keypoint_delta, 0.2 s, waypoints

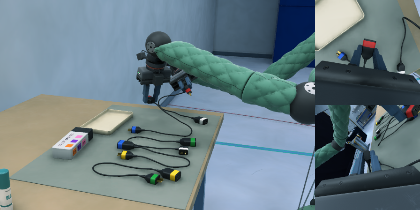R 118 342 1346, 8 15 -99, -83 56 2, 17. L -19 363 1253, -12 97 22, 90 1 44, 29. Camera 458, 1 29 96, 100 -2 0

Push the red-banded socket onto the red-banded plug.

R509497502479519500502491499 L505492504491500489540501524
